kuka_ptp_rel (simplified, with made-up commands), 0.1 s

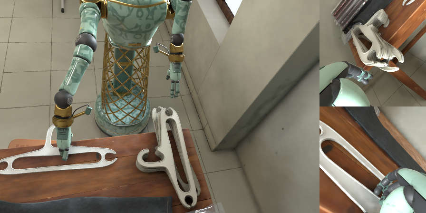R joints 97 3 -41 38 63 -34 -29, 584 -308 -3, 0 0 -100, 98 -22 0, 22, tips 13 15 90, 14 62 90, 5 37 62. L joints 157 -8 14 134 32 16 -18, 378 112 63, 0 0 -100, -100 0 0, 81, tips 13 10 103, 18 -89 104, 3 -90 105. Torso joints 540. Camera 995 -215 847, -53 26 -80, 22 96 17

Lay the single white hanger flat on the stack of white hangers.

R: GRIP(6.2)
R: SET_index({index_x 1.0, index_y -1.5, index_z -0.5})
R: SET_middle({middle_x 0.0, middle_y 0.0, middle_z -1.1})
